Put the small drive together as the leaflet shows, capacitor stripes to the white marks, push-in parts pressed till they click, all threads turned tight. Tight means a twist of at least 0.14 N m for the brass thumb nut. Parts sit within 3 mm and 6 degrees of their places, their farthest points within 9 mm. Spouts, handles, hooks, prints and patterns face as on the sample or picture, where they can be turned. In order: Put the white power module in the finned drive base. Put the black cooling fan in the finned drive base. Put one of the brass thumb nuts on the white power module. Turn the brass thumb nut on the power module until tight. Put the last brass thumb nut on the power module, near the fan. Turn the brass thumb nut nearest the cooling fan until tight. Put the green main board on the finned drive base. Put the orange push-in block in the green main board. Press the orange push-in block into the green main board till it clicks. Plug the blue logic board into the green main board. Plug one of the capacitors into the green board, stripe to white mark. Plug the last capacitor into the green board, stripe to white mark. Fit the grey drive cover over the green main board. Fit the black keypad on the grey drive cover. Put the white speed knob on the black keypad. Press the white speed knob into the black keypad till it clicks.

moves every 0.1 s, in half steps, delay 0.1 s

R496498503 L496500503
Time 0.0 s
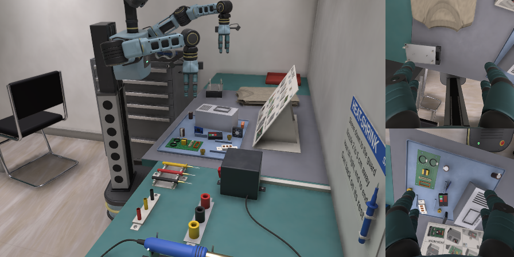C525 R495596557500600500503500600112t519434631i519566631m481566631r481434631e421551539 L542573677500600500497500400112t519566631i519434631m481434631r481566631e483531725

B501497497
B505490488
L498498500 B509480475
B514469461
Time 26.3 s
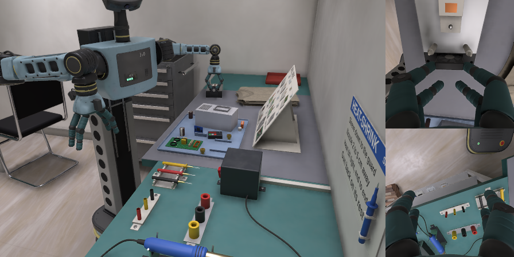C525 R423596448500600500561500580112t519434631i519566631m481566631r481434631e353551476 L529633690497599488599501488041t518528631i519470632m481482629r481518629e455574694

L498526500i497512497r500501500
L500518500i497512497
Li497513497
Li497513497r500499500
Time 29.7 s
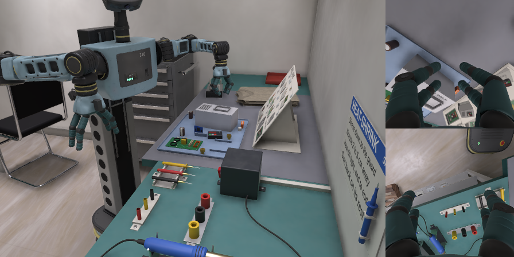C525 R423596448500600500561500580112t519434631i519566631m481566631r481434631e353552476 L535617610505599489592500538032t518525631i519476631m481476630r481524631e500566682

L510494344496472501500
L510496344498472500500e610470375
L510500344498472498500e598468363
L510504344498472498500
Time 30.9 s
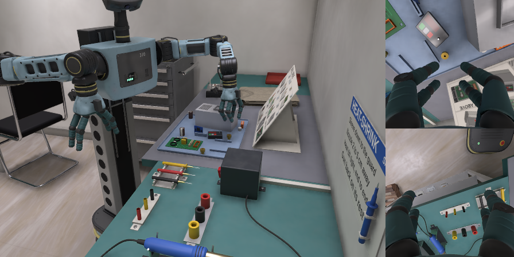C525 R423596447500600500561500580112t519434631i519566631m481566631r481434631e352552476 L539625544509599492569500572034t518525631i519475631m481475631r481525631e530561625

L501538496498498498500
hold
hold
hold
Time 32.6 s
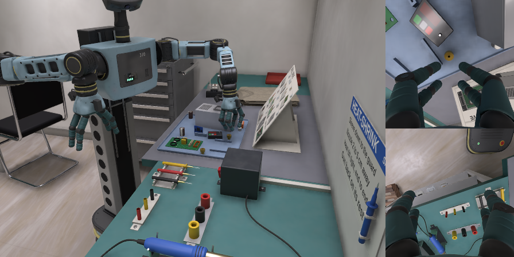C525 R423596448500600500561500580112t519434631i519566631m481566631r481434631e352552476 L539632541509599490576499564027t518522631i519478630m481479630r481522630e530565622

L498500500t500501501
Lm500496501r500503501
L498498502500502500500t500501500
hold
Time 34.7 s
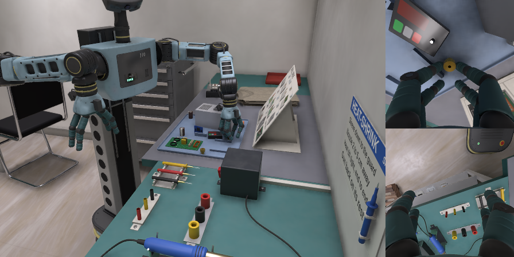C525 R423596448500600500561500580112t519434631i519566631m481566631r481434631e352552476 L539643540508599489584500554017t518516632i519483632m481484631r481516631e530569620

Lt500500499i500500499m500505500r500495500
Lm500505500r500495500
Lm500505500r500495500
Lm500505500r500495500
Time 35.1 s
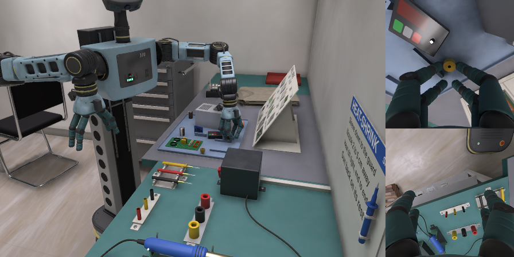C525 R423596448500600500561500580112t519434631i519566631m481566631r481434631e352552476 L539643540508599489584500554019t518517631i519482631m481489631r481511631e530569620

Lm500505500r500495500
Lt500495498i500509497m500508497r500493497
Lt500483493i500527488m500523486r500477486
Lt500473485i500540474m500536471r500464471
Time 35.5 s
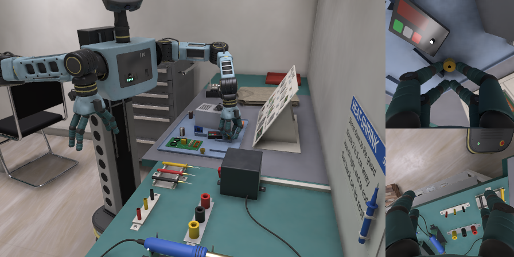C525 R423596448500600500561500580112t519434631i519566631m481566631r481434631e352552476 L539643540508599489584500554015t518515630i519484631m481495631r481506630e530569620

Lt500470482i500542469m500538466r500462466
Li500542469r500462467
Lt500475486i500540472m500536470r500465471
Lt500480491i500533480m500529479r500471479
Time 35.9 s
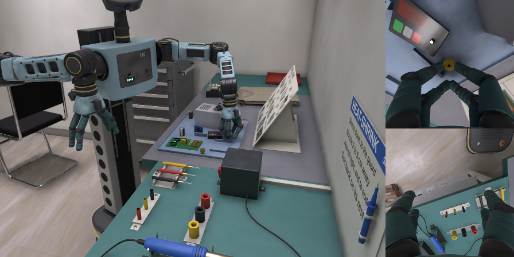C525 R423596448500600500561500580112t519434631i519566631m481566631r481434631e352552476 L539643540508599489584500554012t518513629i519485631m481495630r481505630e530569620

Lt500486494i500525487m500522486r500478486
Lt500488496i500522490m500519489r500482490
L498496502m500519489
L498478502r500481489
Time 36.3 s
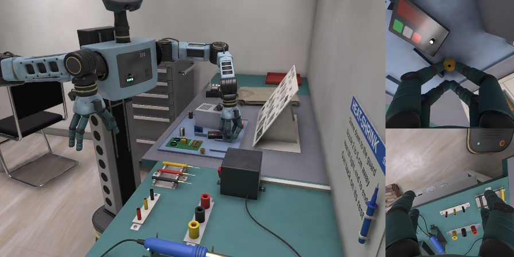C525 R423596448500600500561500580112t519434631i519566631m481566631r481434631e352552476 L539643540508599489584500554013t518514630i519485631m481495630r481505630e530569620

L499454504
L499420516
L500394533500498500500
L498386559500496500500t500485493i500524488m500521487r500479487
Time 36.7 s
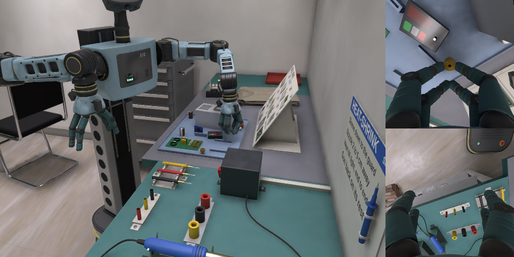C525 R423596448500600500561500580112t519434631i519566631m481566631r481434631e352552476 L539636541508599488584500554013t518515630i519485631m481495630r481505630e530566622

L498392585500492500500t500482492i500528485m500525484r500475484
L499410610500490502500t500479490i500532482m500529480r500471480
L498426628500490502500t500477488i500536478m500532476r500468476
L497442638502488502500t500474485i500539473m500535471r500465471e467486625
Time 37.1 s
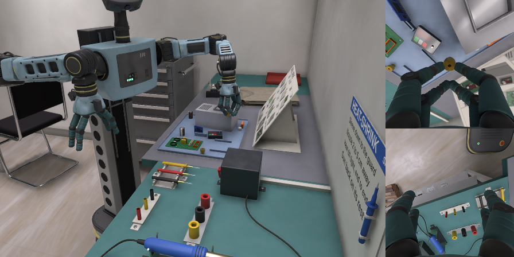C525 R423596448500600500561500580112t519434631i519566631m481566631r481434631e352552476 L539618556508599488582500558012t518514630i519485631m481495630r481505630e528560639

L496454645502488502500t500472484i500542469m500538467r500462467
L497464647502486502500
L495474647502486502500
L497480649502486500500
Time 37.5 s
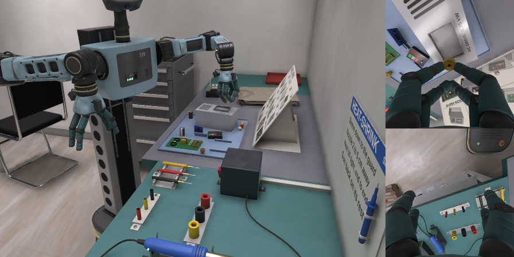C525 R423596448500600500561500580112t519434631i519566631m481566631r481434631e352552476 L539612579509599489577500563012t518513629i519485631m481495630r481505630e521560660

L495484649502486500500
L496488651502486500500
L496492651502486502500
L496496651502486502500e387540584
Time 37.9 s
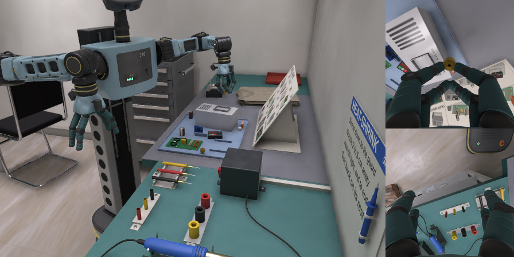C525 R423596448500600500561500580112t519434631i519566631m481566631r481434631e352552476 L539609599510599489573500568012t518513629i519485631m481495630r481505630e510563674

L496500651502486502500e383542573
L496502651502486500500e379542561
L496504651502486500500e381538549
L496506651502486500500e386532536
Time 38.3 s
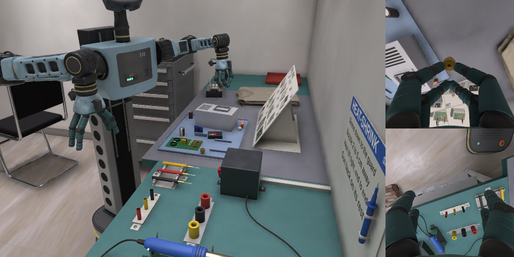C525 R423596448500600500561500580112t519434631i519566631m481566631r481434631e352552476 L539609622510599490568500573012t518513629i519485631m481495630r481505630e492570687

L496508651502486502500e393530527
L496510651502486502500e401526517
L496512651502486502500e409520512
L496514651502486500500e416516506
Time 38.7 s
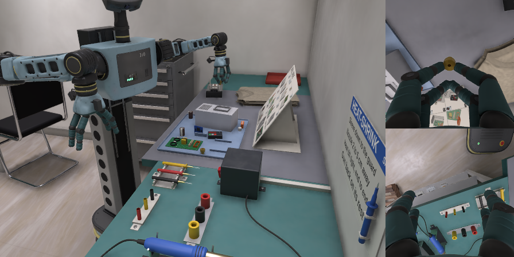C525 R423596448500600500561500580112t519434631i519566631m481566631r481434631e353552476 L538610645511599491562501578012t518513629i519485631m481495630r481505630e474575693

L496516651502486500500e427512502
L496518651502486500500t501473485i499542468e439508500
L496520651502486500500e451506498
L496522651502486500500e463504498
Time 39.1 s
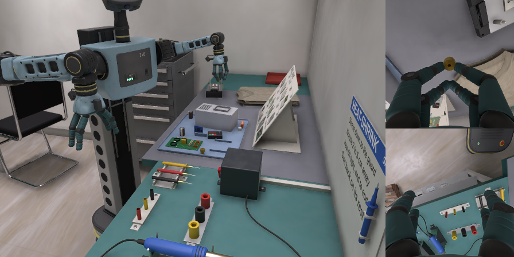C525 R423596448500600500561500580112t519434631i519566631m481566631r481434631e353552476 L538613671511599491556501583012t519513629i519485631m481495630r481505630e460578693

L496524651502486500500e473502498
L496526651502486500500e484500499
L495528649504486499500e498498500
L495532649504486499500e506496501
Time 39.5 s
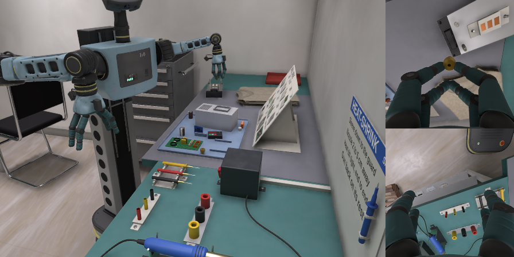C525 R423596448500600500561500580112t519434631i519566631m481566631r481434631e353552476 L538617695512599492550501587012t519513629i519485631m481495630r481505630e457578693

L495536647504486499500e514496502
L495540639502488500500e525496502
L495542627502488500500e533498502
L496544596
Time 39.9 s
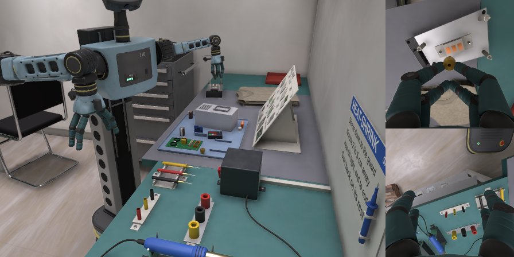C525 R423596448500600500561500580112t519434631i519566631m481566631r481434631e353552476 L538622714512599493544501590012t519513629i519485631m481495630r481505630e459577693

L497542563504494499500
L498530533
hold
Lt499476487i500540471m500536470r500465471
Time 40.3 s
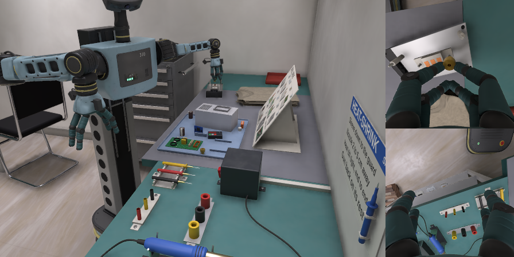C525 R423596448500600500561500580112t519434631i519566631m481566631r481434631e353552476 L538629724513599494542500591012t519513629i519485631m481495630r481505630e463578693

Lt499481491i500534478m500529478r500471479
Lt500487495i500526486m500522486r500478487
Lt500489496i500522488m500519489r500482489
Li500522489
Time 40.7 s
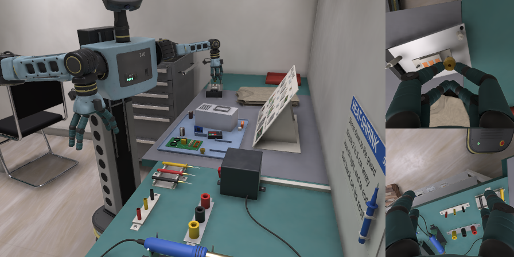C525 R423596448500600500561500580112t519434631i519566631m481566631r481434631e353552476 L538629724513599494541500591013t518514630i519485631m481495630r481505630e463578693

hold
hold
L498498498
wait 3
L501502496500500502500
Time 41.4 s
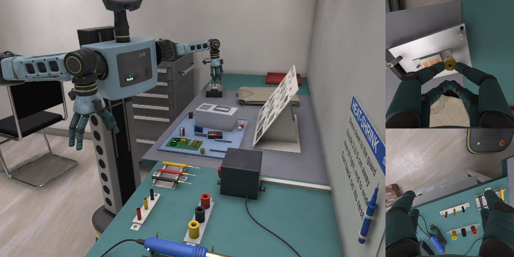C525 R423596448500600500561500580112t519434631i519566631m481566631r481434631e353552476 L538629724513599495541500591013t518515630i519486630m481495630r481505630e462578693

L503504493502500502500
L505508491
L503510493
L501512496
